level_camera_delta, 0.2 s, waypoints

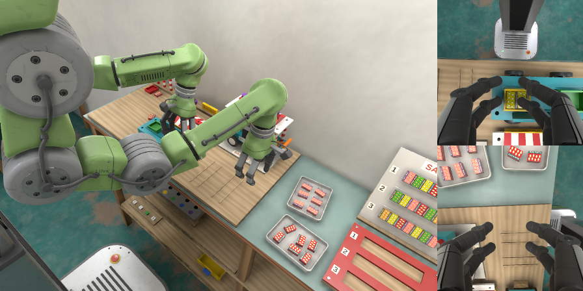R 124 608 539, 0 100 0, -66 0 -75, 50, tips 19 -33 147, 18 33 147, -18 33 147, -18 -33 147. L -115 622 682, -22 94 -26, -76 0 64, 24, tips 18 20 147, 18 -20 147, -18 -20 147, -18 20 146. Base. Camera 732, 3 69 72, 100 -4 0

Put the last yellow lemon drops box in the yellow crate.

R499500500501500501499i500500500m500500500r500500500 L490480500500500500497t500497500i500503500m500502500r500501501 B500501500
